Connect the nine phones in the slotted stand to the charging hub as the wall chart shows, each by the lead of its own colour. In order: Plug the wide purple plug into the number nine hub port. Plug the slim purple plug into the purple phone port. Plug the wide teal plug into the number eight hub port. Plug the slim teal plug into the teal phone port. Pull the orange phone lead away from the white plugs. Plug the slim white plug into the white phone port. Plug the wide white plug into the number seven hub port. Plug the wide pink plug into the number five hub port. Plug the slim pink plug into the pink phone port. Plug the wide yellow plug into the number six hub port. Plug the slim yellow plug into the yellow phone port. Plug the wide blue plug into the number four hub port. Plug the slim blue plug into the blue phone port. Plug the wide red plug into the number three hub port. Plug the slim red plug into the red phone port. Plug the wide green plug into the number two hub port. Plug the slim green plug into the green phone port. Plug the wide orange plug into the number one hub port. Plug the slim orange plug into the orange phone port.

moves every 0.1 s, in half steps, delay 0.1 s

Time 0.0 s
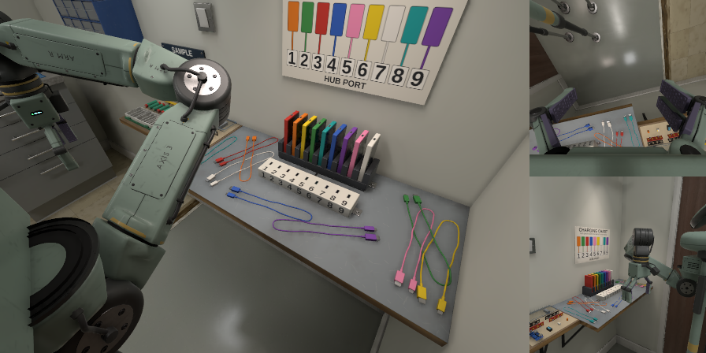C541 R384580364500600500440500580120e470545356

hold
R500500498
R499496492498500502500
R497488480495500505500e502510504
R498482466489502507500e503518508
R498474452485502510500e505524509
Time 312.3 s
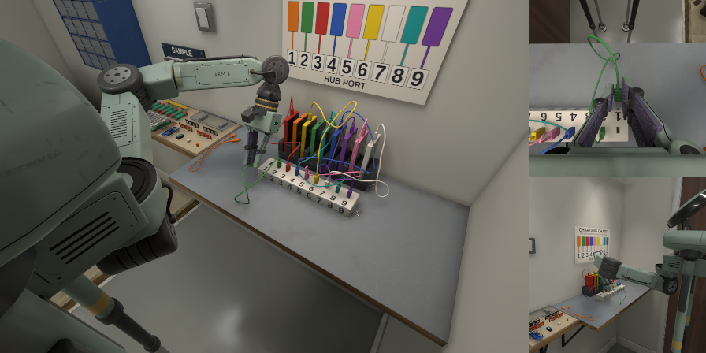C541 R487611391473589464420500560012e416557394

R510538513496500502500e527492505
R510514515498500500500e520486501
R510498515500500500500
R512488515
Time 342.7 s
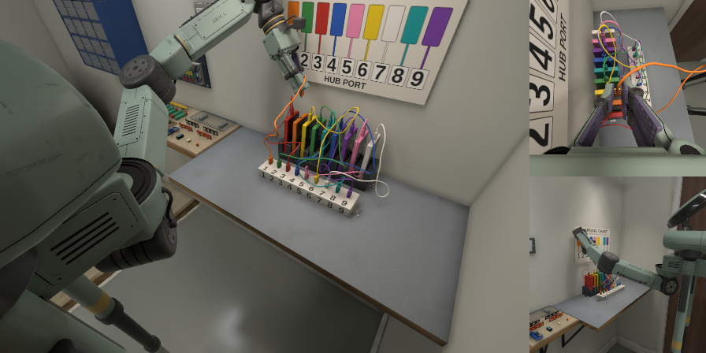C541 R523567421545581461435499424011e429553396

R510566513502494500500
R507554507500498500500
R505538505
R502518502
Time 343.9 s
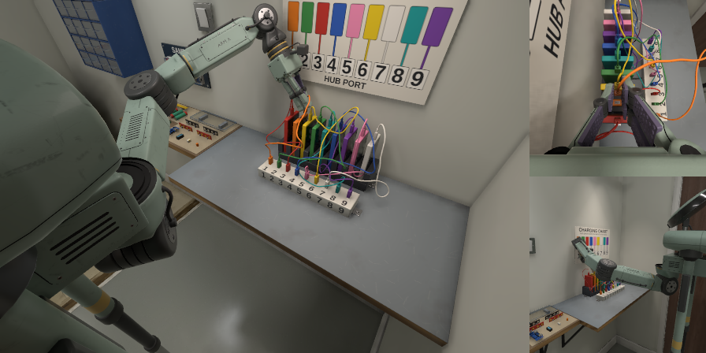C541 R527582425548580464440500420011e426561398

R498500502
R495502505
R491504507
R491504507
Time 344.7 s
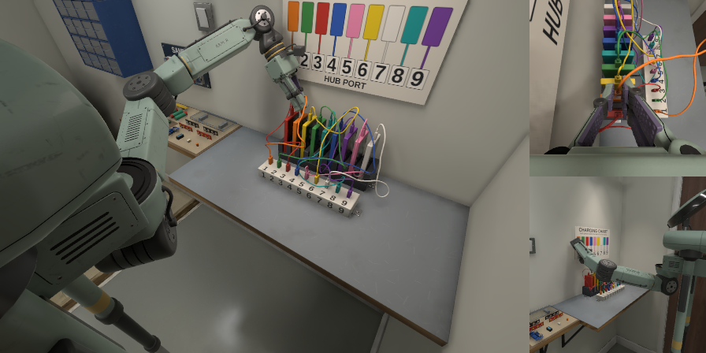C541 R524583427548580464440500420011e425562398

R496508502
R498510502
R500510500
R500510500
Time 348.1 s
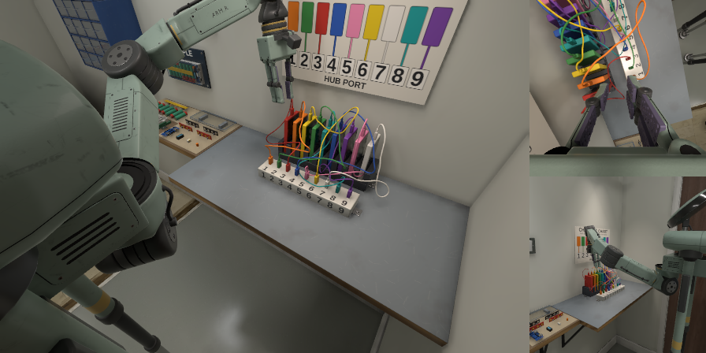C541 R509571413510598485414501449033e425543391

R489516395542570511540
R495528396541570507540e484514504
R502542401542568501540e490532515
R509550410540566495540e489526511
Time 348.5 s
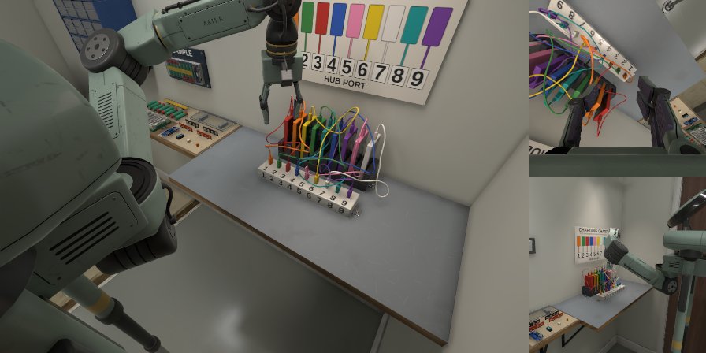C541 R507575390501599515400501500068e420539388

R508548422533558492533
R509542430527550491500
R509536444521542489500
R506530455517534490500
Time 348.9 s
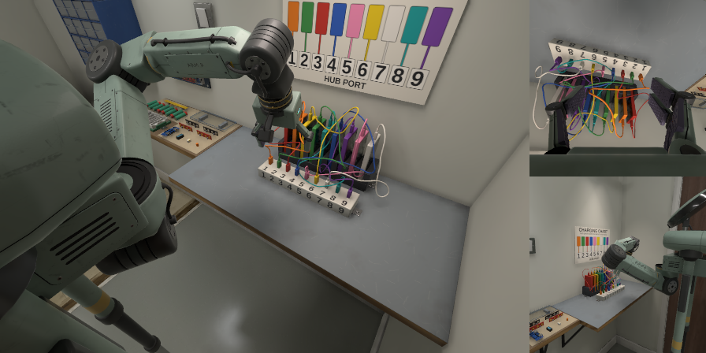C541 R508585373517591538409500542104e418544389

R504520469511524493500
R503514479505514495500
R503508490502508498500
hold
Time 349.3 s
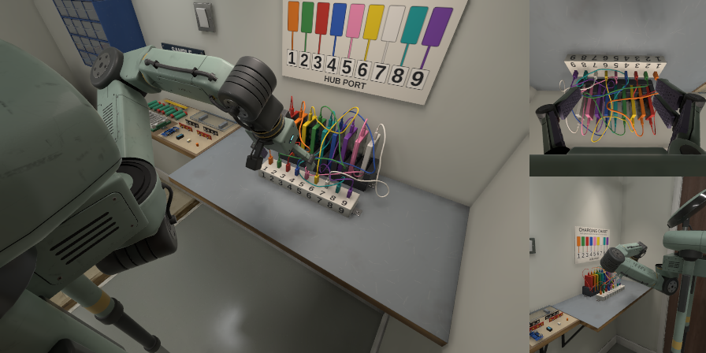C541 R509590366530585542419499559110e417547391

hold
hold
hold
hold
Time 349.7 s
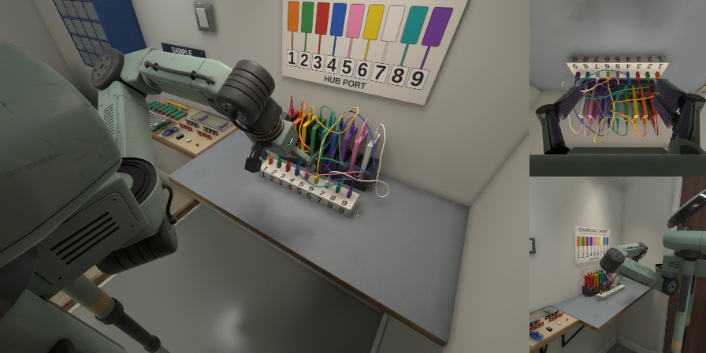C541 R510590365531585542420500560110e417548391

hold
hold
hold
hold
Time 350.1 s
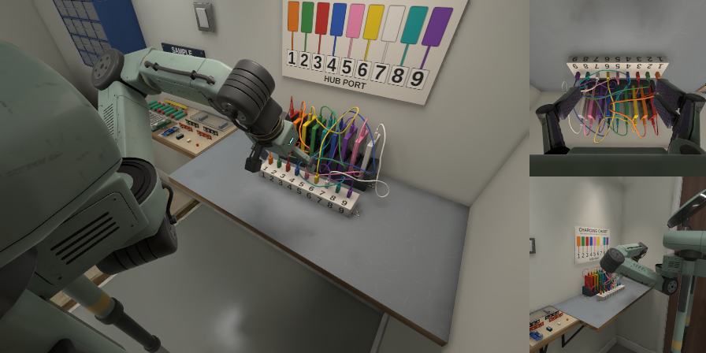C541 R510590365531585542420500560110e417548391

hold
hold
hold
hold
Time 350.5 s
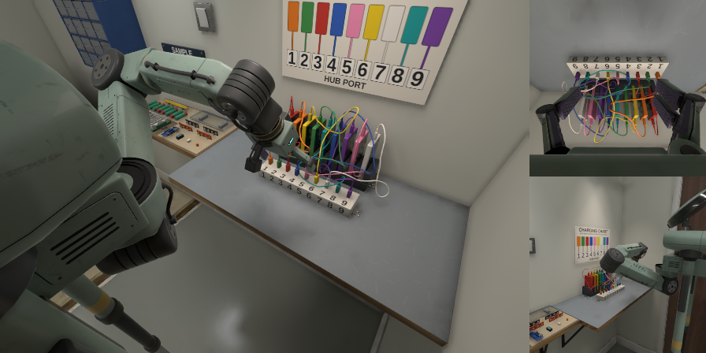C541 R510590365531585542420500560110e417548391

done
